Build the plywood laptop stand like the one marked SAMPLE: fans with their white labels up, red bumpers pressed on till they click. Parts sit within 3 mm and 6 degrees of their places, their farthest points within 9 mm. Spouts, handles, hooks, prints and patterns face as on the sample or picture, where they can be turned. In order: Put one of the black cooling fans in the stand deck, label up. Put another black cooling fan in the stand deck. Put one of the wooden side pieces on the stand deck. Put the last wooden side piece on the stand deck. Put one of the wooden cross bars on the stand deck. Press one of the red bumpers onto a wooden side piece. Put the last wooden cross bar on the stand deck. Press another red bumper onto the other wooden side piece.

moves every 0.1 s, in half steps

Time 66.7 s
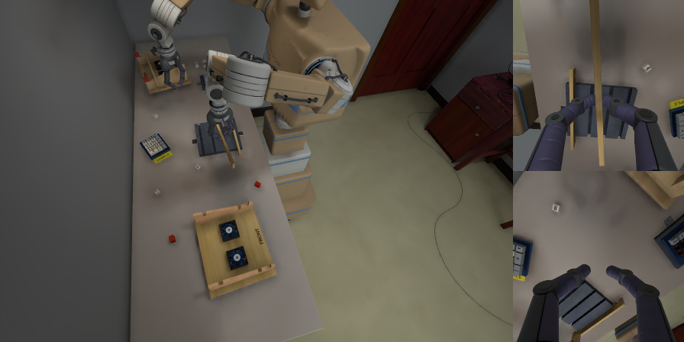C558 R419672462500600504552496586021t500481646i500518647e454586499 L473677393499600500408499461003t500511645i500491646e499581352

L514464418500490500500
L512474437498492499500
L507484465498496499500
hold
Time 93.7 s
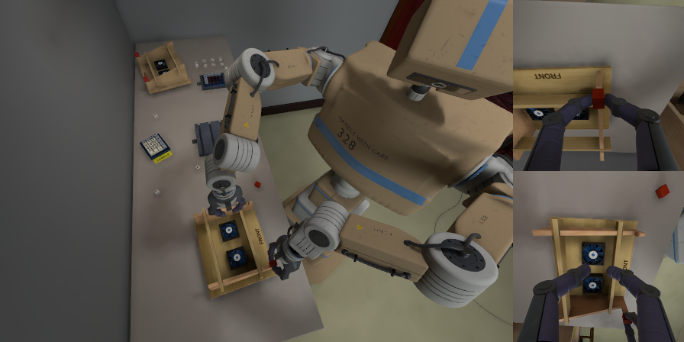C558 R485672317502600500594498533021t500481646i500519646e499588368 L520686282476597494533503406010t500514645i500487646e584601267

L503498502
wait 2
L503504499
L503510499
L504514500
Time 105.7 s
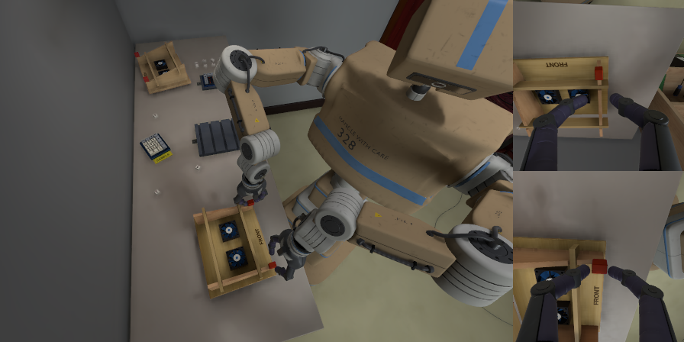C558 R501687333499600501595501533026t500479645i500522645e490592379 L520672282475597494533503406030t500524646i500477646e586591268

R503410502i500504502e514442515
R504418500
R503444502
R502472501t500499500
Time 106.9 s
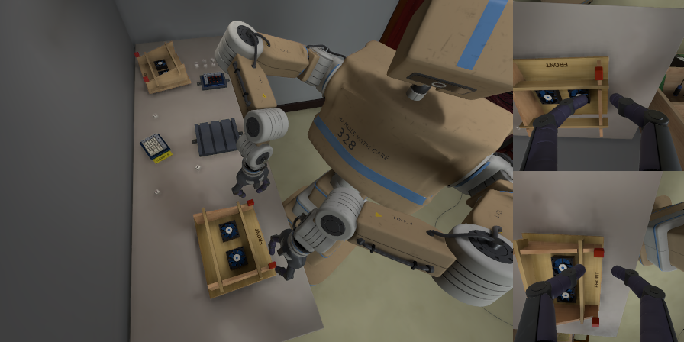C558 R501671333499600501595501533036t500473646i500526647e493582383 L520672282475597494533503406030t500524646i500477646e586591268

done
